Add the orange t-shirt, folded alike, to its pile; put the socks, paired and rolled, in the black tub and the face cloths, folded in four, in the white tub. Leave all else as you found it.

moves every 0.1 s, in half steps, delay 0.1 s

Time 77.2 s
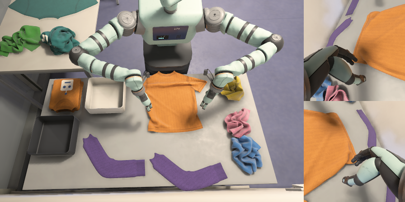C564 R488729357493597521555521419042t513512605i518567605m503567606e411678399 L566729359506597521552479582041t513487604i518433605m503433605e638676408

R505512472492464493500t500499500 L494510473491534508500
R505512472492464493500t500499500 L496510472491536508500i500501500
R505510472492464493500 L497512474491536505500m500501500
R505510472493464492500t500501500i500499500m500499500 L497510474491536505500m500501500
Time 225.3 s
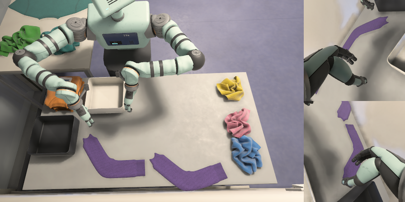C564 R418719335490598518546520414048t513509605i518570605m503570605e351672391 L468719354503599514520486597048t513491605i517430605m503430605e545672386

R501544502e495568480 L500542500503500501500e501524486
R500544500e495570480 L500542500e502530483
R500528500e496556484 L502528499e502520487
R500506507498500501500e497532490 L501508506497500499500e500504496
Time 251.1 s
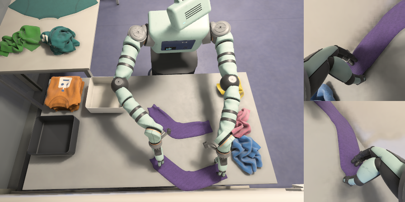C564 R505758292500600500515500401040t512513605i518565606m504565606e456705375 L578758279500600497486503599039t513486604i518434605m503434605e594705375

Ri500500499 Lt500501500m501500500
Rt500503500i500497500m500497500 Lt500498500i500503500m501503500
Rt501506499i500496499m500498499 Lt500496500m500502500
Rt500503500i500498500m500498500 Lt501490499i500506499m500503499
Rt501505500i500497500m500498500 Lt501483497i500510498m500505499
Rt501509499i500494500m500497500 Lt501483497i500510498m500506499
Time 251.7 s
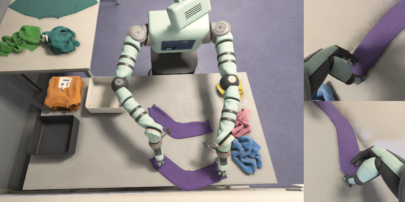C564 R505758292500600500515500401033t513517604i518563605m504563605e456705375 L578758279500600497486503599032t513482604i518438605m504437605e593706375

Rt501516496i500490498m500494499 Lt501487497i499509498m500506499
Rt501515496i500489498m500494499 Li499506499m500505499
Rt501511497i500491498m500494499 Lt500495499i500505500m500505500
Rt500506499i500494499m500495500 Lt500496499i500504500
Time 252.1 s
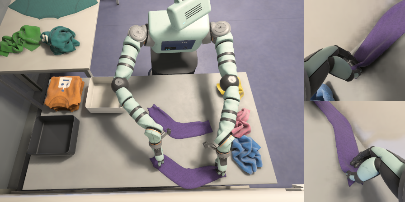C564 R505758292500600500515500401011t514531601i517554604m504557604e456705375 L578758279500600497486503599008t514467601i517448603m504444603e594706375

Rt500504499i500495499m500496500 Lt500496499i500504499m500504500
Rt500504499i500496499m500497500 Lt500495499i500504499m500504500
Rt500504499i500496499m500497500 Li500505499
Rt500504499i500496499m500497500 Lt500495499m500503500
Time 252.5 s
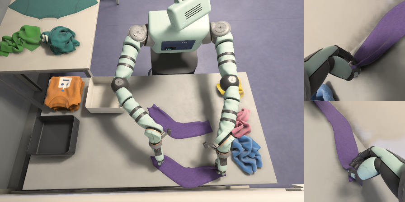C564 R505758292500600500515500401003t514535601i518549603m504553604e456705375 L578758279500600497486503599003t514465601i517451603m504448604e594706375

Rt500505499i500495499m500497500 Lt500494498i500506499m500503500
Lt500493498
Rt501505499i499494499m500497500 Li500507498m500503499
R501498502t501506498 Lm500503499
Rt501507498i499493498m500497499 Lt500492497m500503499
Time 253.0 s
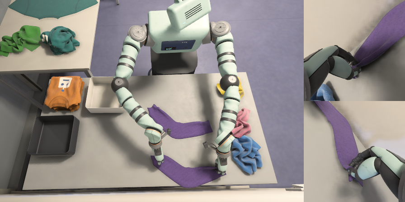C564 R505758292500600500515500401001t514536602i517549604m504550604e456705375 L578758279500600497486503599001t514465602i518451604m504450604e594706375

Rm500497499 Li499508498
Rt501508497
Ri500492497m500497499 Lm500503499
Lt500491497i500508497
R501494509498500501500 L500494512
R499486519497502499500 L499486519500502500500
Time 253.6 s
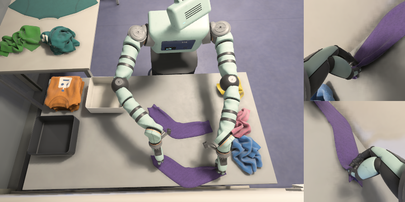C564 R505758292500600500515500401000t513536602i517549604m504548604e455705375 L578758279500600497486503599001t514465602i517452605m503452604e595705375

R498478524497502499500t501508497 L498480524t500490496m500503499e543482503
R497476527497502499500 L497476527498504501500e537480504
R495476528497504499500 L496474525e528486505
R497476527497504499500 L495476524498502501500
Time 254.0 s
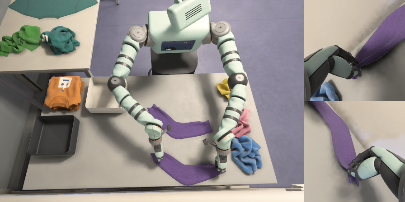C564 R504754297501600497514497401000t514536602i517549604m504548604e449702377 L578754282500600496488504599000t514465603i518451605m503452604e606701376

R499480526498502501500 L497480523499504498500i499509496
R498478524498502501500 L496476521
R497478527497504499500 L496476521498502501500
R497476527497504499500 L497476523498504501500i500509497
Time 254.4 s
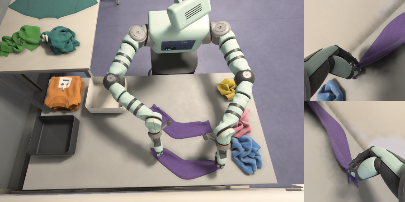C564 R504750302500600495511495401000t513536602i517549604m504548604e445700378 L577750286501600495490505599000t514465602i517451605m503452604e612697378

R497476527497502499500t501508497 L497478523
R499478526497502499500 L496478521500502500500
R498484520 L496482516500502500500
R499492510 L499490510
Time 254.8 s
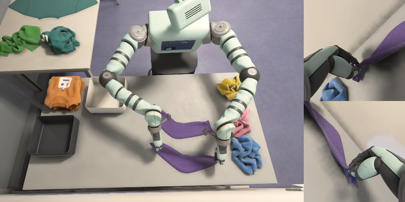C564 R503746307501600493509493401000t514536602i517549604m504548604e441697380 L576746290501600494493506600000t514465602i518451605m503452604e616695379

hold
hold
hold
hold
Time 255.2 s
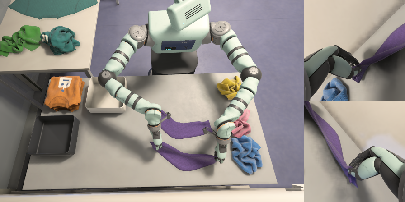C564 R503746308501600493509493401000t514536602i517549604m504548604e441697380 L576745291501600494493506600000t514465603i518452605m503452604e616695379

hold
R499492503 L499492503
R500478504498500501500e506500503 L499478503498500501500e490508503
R500458504e510496510 L500458504e485504511
R500444504497500499500e515488514 L500444507497500499500e476496514
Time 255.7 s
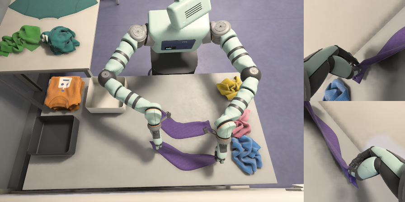C564 R503742308500600493509493401000t514536602i517549604m504548604e441697380 L575742290500600493493507600000t514465603i518452605m503452604e616695379

R501442506e520486514 L500442507e469494513
R499454503e521486513 L500454504e464490514
R500464500e523486512 L503464501e461486513
R500468500e524488514 L502470499e457486513
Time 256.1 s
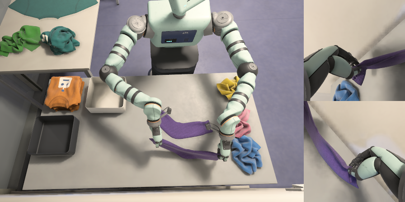C564 R503730308501600492509492401000t514536602i517549604m504548604e444692385 L576729291500600492493508599000t514465603i518452605m503452604e610691384

R500478500501502502500e527494515 L501480502500500500500e451486514
R501494502e525510511 L500494504502500499500e455498510
R499502503500500500500e516516504 L500504504e471506503
L499504503500500500500
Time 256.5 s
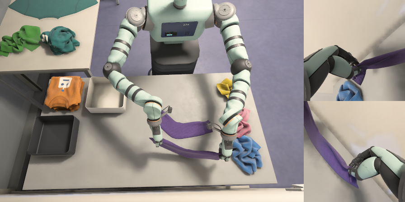C564 R503728308501600493509493401000t514536602i517549604m504548604e448692387 L576728291501600494493506600000t514465603i518452605m503452604e603690386

hold
hold
hold
B494500500
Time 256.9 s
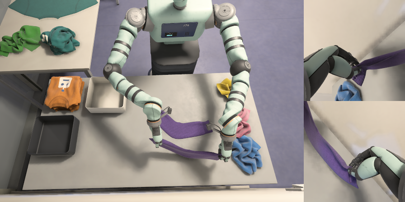C564 R503728308501600493509493401000t514536602i517549604m504548604e448692387 L576728291500600494493506600000t514465603i518452605m503452604e603690386

B480500500
L501492509 B465500501
B458500501
R502486515 B460500500
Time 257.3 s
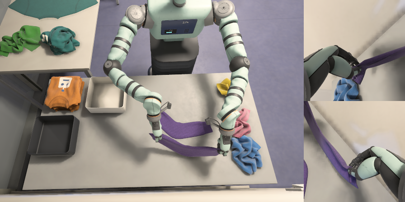C564 R503729317501600493509493401000t514536602i517549604m504548604e447692395 L576729300501600494493506600000t514465603i518452605m503452604e604690394

B470500500
hold
hold
hold
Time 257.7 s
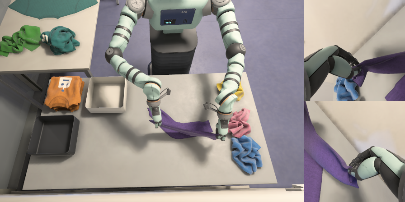C564 R503727330501600492509492401000t514536602i517549604m504548604e448693408 L575727313500600493493507599000t514465603i518452605m503452604e602690407

hold
hold
hold
R500494507500500500500
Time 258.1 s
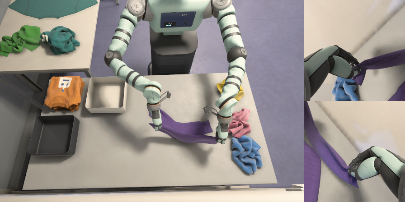C564 R503727328501600492509492401000t514536602i517549604m504548604e447692407 L575727311500600493493507600000t514465603i518452605m503452604e603690406

hold
hold
hold
R500496507 L500496507
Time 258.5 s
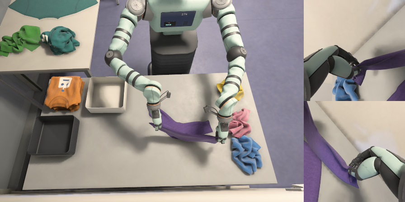C564 R503728328501600493509493401000t514536602i517549604m504548604e447692407 L575728311500600494493506600000t514465603i518452605m503452604e602690406

R499498519496502500500 L497498515496504500500
R498502529493506500500 L494502522491506501500
R497504532491508501500 L493506525491508501500
R496506533491506501500 L493506525491508501500
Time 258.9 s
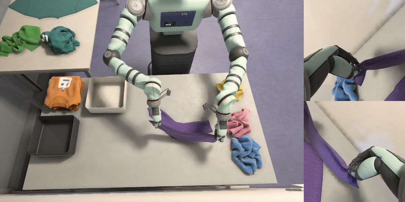C564 R502729332500599488505488401000t513536602i517549604m504548604e444694409 L574729314500599489497511599000t514465603i518451605m503452604e609694408

R497506534490506499500 L491506524491508501500
R497506534490508499500 L491506524491508501500
R497504534491506501500 L492504523491506501500
R498506533493506500500 L492506523491508501500
